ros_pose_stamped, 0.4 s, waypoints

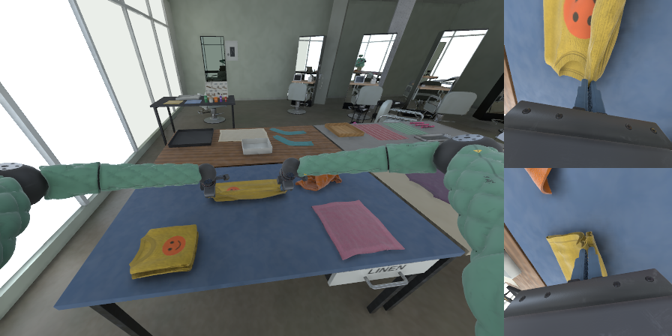R 847 -268 860, 40 0 -92, -92 0 -40, 4. L 846 114 860, 40 0 -91, -91 0 -40, 4. Base. Head -7 33. Camera 154 -12 1470, 83 -10 -55, -12 -99 0
right_pose: {position: {x: 0.8474, y: -0.2680, z: 0.8600}, orientation: {x: -0.693, y: 0.691, z: -0.146, w: 0.145}}
right_gripper: {position: 0.0035}
left_pose: {position: {x: 0.8461, y: 0.1137, z: 0.8599}, orientation: {x: -0.691, y: 0.692, z: -0.144, w: 0.148}}
left_gripper: {position: 0.0036}
base: {forward: 0.0000, left: 0.0000, turn_left: 0.000}
head: {pan: -0.122, tilt: 0.575}

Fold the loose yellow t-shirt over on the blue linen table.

right_pose: {position: {x: 0.8239, y: -0.2684, z: 0.8341}, orientation: {x: -0.692, y: 0.689, z: -0.152, w: 0.150}}
right_gripper: {position: 0.0000}
left_pose: {position: {x: 0.8226, y: 0.1138, z: 0.8340}, orientation: {x: -0.690, y: 0.691, z: -0.151, w: 0.153}}
left_gripper: {position: 0.0000}
base: {forward: 0.0001, left: 0.0000, turn_left: 0.000}
